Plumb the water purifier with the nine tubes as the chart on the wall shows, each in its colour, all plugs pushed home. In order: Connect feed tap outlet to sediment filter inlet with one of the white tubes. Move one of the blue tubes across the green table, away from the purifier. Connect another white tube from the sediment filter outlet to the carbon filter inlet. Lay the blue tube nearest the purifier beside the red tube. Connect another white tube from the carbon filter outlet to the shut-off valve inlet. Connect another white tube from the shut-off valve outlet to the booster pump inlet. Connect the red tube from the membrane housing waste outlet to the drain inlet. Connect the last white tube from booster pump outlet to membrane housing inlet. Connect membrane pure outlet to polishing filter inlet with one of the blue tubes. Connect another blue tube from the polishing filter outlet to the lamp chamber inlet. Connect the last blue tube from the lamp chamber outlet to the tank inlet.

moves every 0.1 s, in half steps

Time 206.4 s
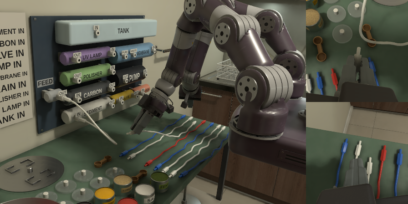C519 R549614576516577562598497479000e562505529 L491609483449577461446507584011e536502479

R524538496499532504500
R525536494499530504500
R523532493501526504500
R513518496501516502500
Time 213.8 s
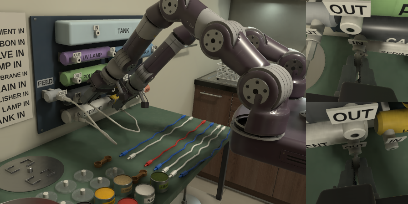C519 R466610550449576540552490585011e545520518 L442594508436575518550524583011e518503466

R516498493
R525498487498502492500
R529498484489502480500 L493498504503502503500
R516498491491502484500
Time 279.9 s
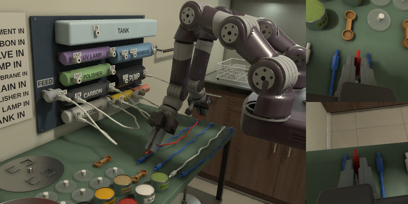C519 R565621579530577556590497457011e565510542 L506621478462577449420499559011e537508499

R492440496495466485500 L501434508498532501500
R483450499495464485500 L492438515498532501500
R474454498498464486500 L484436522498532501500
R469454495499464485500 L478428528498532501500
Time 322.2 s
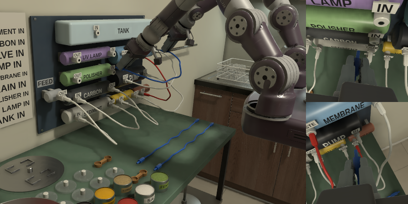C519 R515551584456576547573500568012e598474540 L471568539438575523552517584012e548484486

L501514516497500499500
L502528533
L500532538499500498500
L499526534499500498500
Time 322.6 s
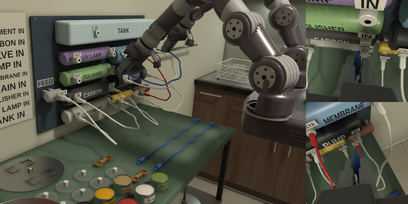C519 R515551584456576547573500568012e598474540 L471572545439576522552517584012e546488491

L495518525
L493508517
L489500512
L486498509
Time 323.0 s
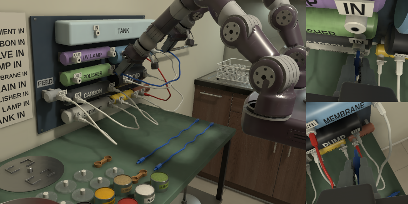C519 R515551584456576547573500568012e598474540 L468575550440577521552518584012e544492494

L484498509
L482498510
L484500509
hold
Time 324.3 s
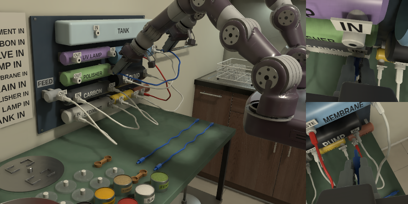C519 R516551583455576547573500569012e598474540 L466575551439577520551518584012e541497497

L480500509504510505500
L480498509500508500500
hold
hold
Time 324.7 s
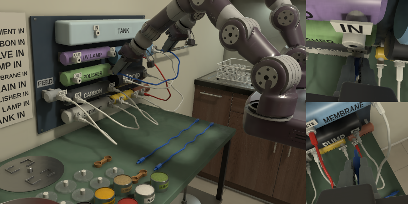C519 R516551584456576547573500568012e598474540 L466575551442578522554517582012e541496496

L480498511504502505500
hold
hold
L493498504504498505500
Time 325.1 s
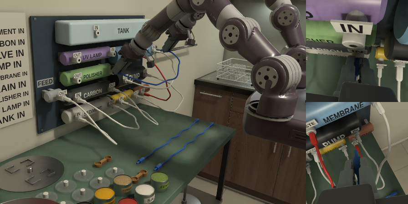C519 R516551584456576547573500568012e598474540 L466575551442578522554517582012e541496496

L504498499504496505500
L507498496
L505498496500498500500
R505496496500500500500 L505498496
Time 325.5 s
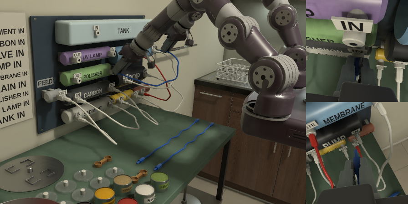C519 R514551584456576547573500568012e598474540 L466575551440577521552518584012e542494495

R505496496 L505498496500500500500
hold
hold
hold
L505498496500500500510
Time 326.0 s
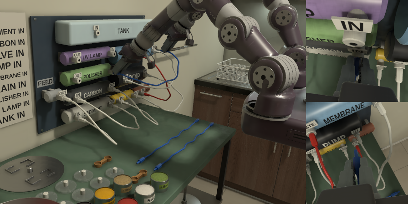C519 R514551584456577547573500568012e598474540 L466575551440577522552517584012e542495495

L505498496500500500509
hold
hold
R499498498 L505494496
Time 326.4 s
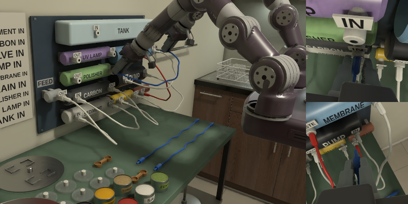C519 R515551584456577547573500568012e598474540 L466575551440577522552517584021e542494495

R485500492501494497500 L525466479502496499500
R469500483503488497500 L545438456504490499500
R454494469503484497500 L543442425508480498500
R445492459505482496500 L529462402511470494500
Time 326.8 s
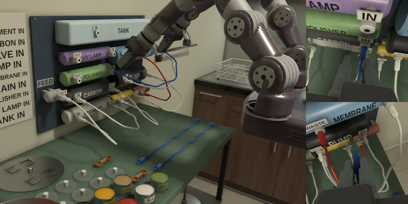C519 R509551581455577545568497573012e594476540 L472566543439576520546514588021e549484488

R438494457505480496500 L521476392513464494500
R436498460505480496500 L521480396513462494500
R435500462505480496500 L524480400513462496500
R438498466506482498500 L524480406512464498500
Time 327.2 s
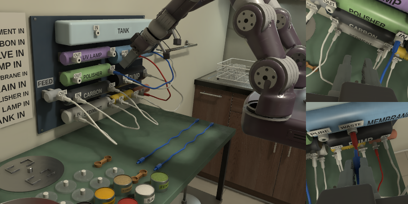C519 R496551573452577542558492581012e586481538 L476561524437577512525505597021e555475477

R463498478504488501500 L516486438508478498500
L509494476
hold
R503498503 L503500501498498501500
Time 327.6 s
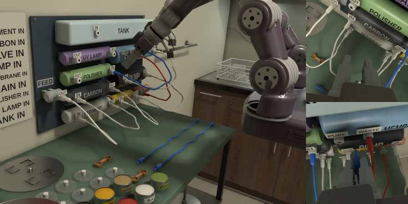C519 R489551570449576541552490585012e583483537 L479559513437577508512500599021e558473473

hold
hold
hold
hold
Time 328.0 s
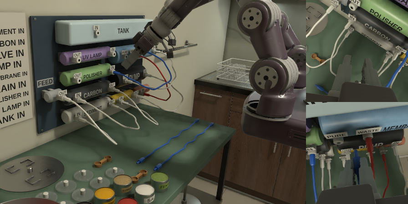C519 R489551570449576541552490585012e583483537 L478560513437577507512501599021e558473473

L504496499
R504498501
hold
hold
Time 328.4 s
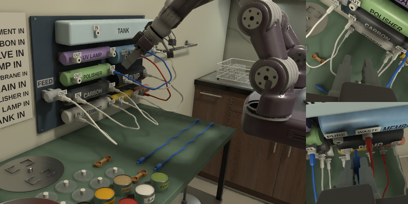C519 R490550570449576541552490585012e583483537 L479559513436577507512501599021e558473473

hold
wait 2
R486510490
R471524482503500501500
R464528480503500503500 L502498499
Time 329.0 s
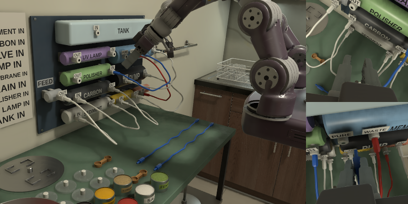C519 R486554568449576541553489584012e580486536 L479559513436577507512501599021e558473473

R467524483502500506500
R476516491
R483508499
R487500504
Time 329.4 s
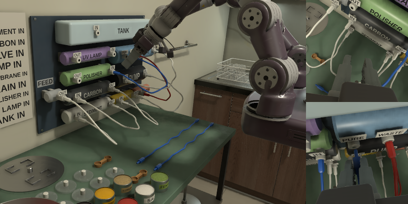C519 R480557566448575542553490584012e575491535 L479559513436577507512501599021e558473473

R486498509
R485498511
R483498512
R487498511
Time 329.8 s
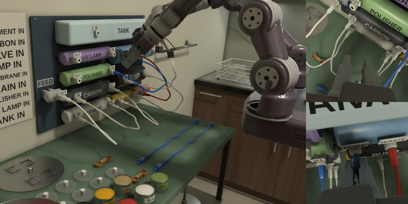C519 R477557568449575541553489584012e572495536 L479559513436577507512501599021e558473473

hold
hold
hold
hold
R485496511500500500500
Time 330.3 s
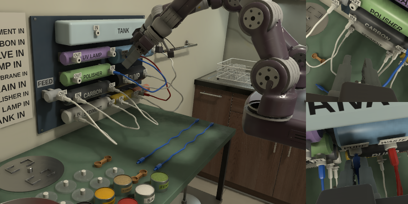C519 R477557568449575541553490584012e572495537 L479559513436577507512501599021e558473473

R478496516499500496500
R476496516501496502500
R480498515505492509500
R485498511506496513500
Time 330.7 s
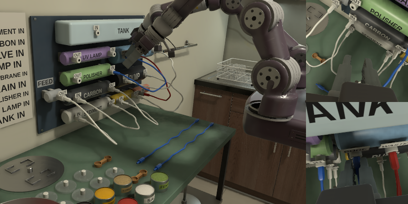C519 R476557569449576540551489585012e570497538 L479559513436577507512500599021e558473473

R484496509506504513500
R484496507502508508500
R484494507501508502500
R484494507500504500500
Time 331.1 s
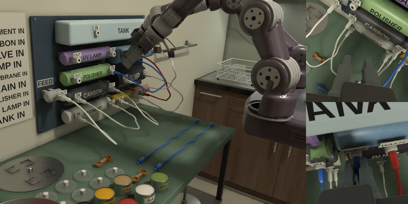C519 R476558569449575543554489583012e570498537 L479559513436577507512501599021e558473473

hold
R484496508502500506500
hold
hold
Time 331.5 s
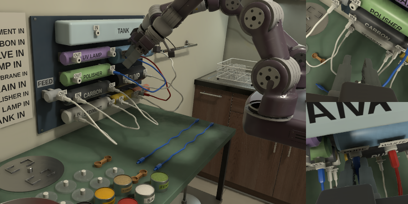C519 R476557569451576543556489582012e569499537 L479559513436577507512501599021e558473473

R494496502502496506500
R506496498502492506500
R507496496
hold
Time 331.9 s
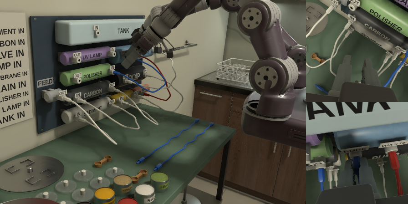C519 R476558569448574542553489584012e572495537 L478559514437577507512501599021e558473473

hold
R507494496498498501510
R507494496498498501509
R505494496
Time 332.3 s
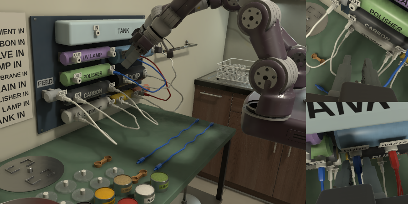C519 R476557568448574542552490585021e572494537 L479559513437577507512501599021e558473473

hold
R506494500500502500500 L506500498
R534472495500506500500 L523514486499492498500
R568448490500514500500 L544526473501486497500
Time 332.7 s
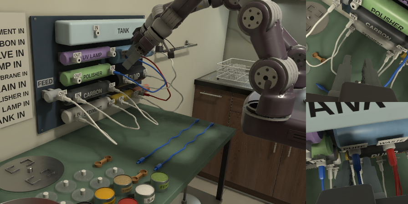C519 R479555568448574542554490584021e574492536 L480561512437577506510501600021e559472473

R595450502497522499500 L556530471501482497500
R607470520497530497500 L556528479499480498500
R609488532497536497500 L552530491499478496500
R609500538495538497500 L547532497501478496500
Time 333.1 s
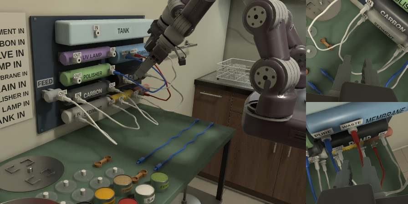C519 R499548570458576550569491572021e587480535 L491566507437578497495500600021e562472475

R610508535495538497500 L548534499501478496500
R613510530495538497500 L550532498501476496500
R612516528495536497500 L551534500501476496500
R611524531495536497500 L549538503501476496500
